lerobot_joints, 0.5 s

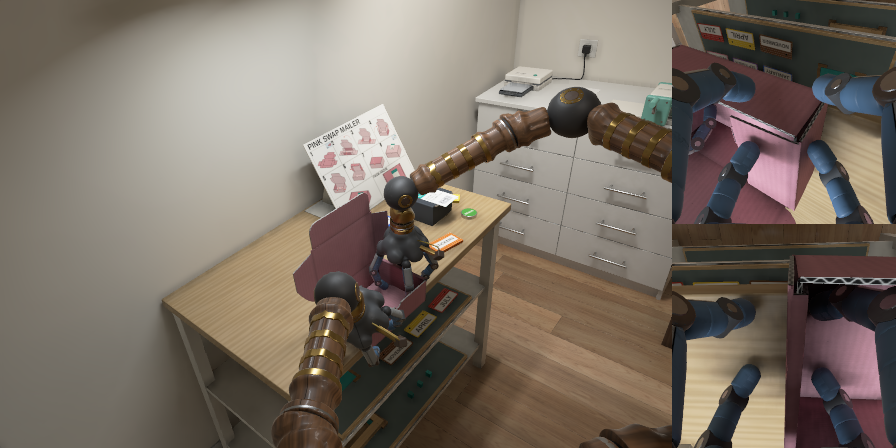R joints 25 99 -116 81 102 -67 8, 778 -129 822, 1 -3 -100, 72 69 -1, 78, tips 0 -46 179, 47 -6 178, 0 52 179, -46 0 179. L joints 51 81 -95 107 88 -56 9, 709 100 870, 19 -50 -84, -67 56 -49, 74, tips 0 46 179, 46 0 179, 0 -48 179, -46 0 179. Torso joints 229. Base. Camera 172 698 1683, 60 -59 -54, -74 -67 -10
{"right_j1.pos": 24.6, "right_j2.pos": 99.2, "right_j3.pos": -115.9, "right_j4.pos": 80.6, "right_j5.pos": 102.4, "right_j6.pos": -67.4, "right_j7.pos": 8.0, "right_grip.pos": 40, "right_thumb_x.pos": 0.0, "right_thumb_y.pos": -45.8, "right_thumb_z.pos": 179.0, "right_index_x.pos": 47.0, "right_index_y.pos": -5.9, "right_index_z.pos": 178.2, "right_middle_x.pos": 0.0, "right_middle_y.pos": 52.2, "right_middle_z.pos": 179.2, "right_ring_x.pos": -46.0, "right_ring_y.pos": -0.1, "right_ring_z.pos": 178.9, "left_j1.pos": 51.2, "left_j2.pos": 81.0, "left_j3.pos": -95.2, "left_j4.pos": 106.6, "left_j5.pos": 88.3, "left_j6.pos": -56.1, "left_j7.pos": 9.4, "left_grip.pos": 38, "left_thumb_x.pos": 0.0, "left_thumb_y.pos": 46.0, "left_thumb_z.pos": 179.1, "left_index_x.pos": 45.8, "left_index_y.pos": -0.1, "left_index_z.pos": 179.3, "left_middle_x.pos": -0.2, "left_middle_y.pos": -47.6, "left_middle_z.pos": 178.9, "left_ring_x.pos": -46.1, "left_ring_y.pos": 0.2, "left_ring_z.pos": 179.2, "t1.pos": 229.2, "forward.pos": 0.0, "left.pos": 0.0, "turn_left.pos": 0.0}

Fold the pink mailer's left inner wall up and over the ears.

{"right_j1.pos": 23.0, "right_j2.pos": 98.6, "right_j3.pos": -117.8, "right_j4.pos": 79.2, "right_j5.pos": 101.6, "right_j6.pos": -68.6, "right_j7.pos": 9.1, "right_grip.pos": 32, "right_thumb_x.pos": 0.0, "right_thumb_y.pos": -45.1, "right_thumb_z.pos": 178.8, "right_index_x.pos": 45.3, "right_index_y.pos": 8.3, "right_index_z.pos": 179.8, "right_middle_x.pos": -2.8, "right_middle_y.pos": 35.9, "right_middle_z.pos": 177.8, "right_ring_x.pos": -46.4, "right_ring_y.pos": -0.1, "right_ring_z.pos": 178.9, "left_j1.pos": 40.9, "left_j2.pos": 89.5, "left_j3.pos": -98.9, "left_j4.pos": 104.4, "left_j5.pos": 83.8, "left_j6.pos": -65.8, "left_j7.pos": 18.4, "left_grip.pos": 36, "left_thumb_x.pos": 0.0, "left_thumb_y.pos": 46.1, "left_thumb_z.pos": 179.0, "left_index_x.pos": 45.8, "left_index_y.pos": -0.2, "left_index_z.pos": 179.2, "left_middle_x.pos": -1.0, "left_middle_y.pos": -44.0, "left_middle_z.pos": 178.7, "left_ring_x.pos": -45.7, "left_ring_y.pos": 0.0, "left_ring_z.pos": 179.2, "t1.pos": 227.7, "forward.pos": 0.0, "left.pos": 0.0, "turn_left.pos": 0.0}
